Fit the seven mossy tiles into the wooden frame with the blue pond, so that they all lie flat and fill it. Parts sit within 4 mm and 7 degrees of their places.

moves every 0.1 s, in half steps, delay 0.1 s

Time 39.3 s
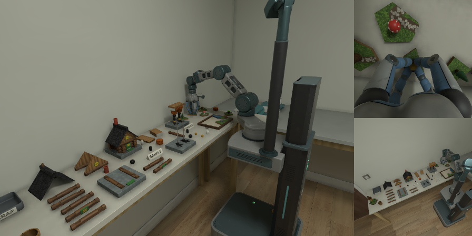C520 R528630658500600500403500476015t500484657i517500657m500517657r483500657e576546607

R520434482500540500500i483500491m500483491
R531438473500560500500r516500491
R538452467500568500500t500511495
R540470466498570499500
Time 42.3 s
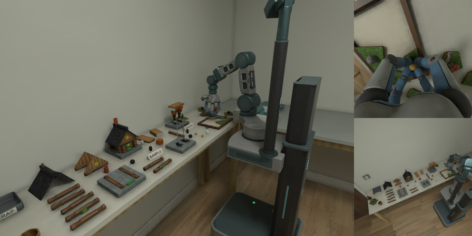C520 R564626626501600501523499597014t500484657i517500657m500517657r483500657e606524579

R500510500
R502510501
R501508503
R501508504
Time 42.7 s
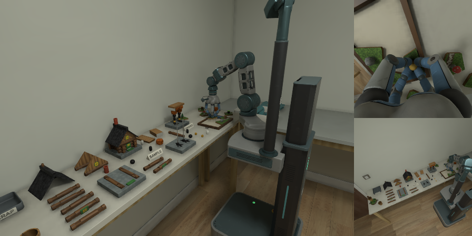C520 R565629626501600501523499597014t500484657i517500657m500517657r483500657e605525580

R500504506
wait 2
Rt500508496i487500493m500487493r513500493
Rt500503499i495500498m500495498r504500498
R500498500t500499500i501500500m500501500r499500500
R500496500t500497500i503500500m500503500r497500500
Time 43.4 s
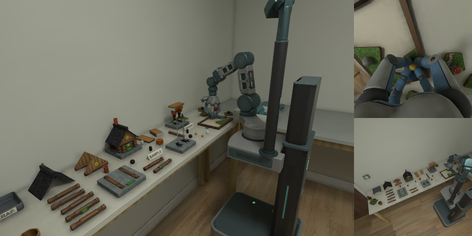C520 R565629627501600500523499597015t500483657i517500657m500517657r483500657e604525581

Rt500495500i505500500m500505500r495500500
Rt500492500i507500500m500507500r493500500
Rt500494500i505500500m500505500
Rt500497500r497500500
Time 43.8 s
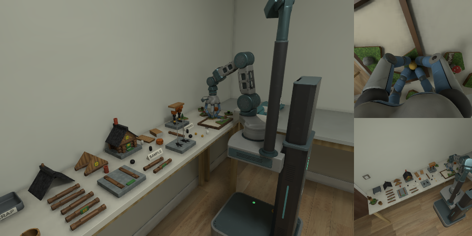C520 R565629627501600501523499597025t500478657i522500658m500522657r478500657e604525581

R500500500
R500490500t500498500i502500500m500502500r498500500
R502470501
R510446508500502500500i502500500
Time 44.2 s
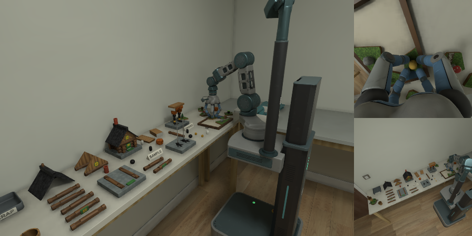C520 R565628627501600501523499597032t500475657i525500658m500525657r475500657e605525580

R525428518502504501500
R550430533508514503500
R573448546514528507500
R588470556516540508500e553498477
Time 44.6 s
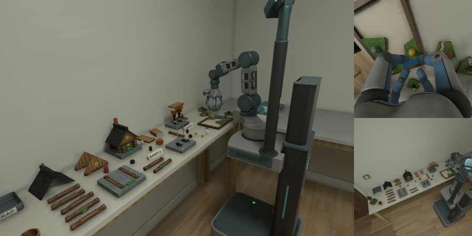C520 R570615630500600503527497596035t500473657i527500658m500527657r473500657e611524575

R593490560509546505500
R592506562497546501500
R588514562485542499500
R574520553482532498500
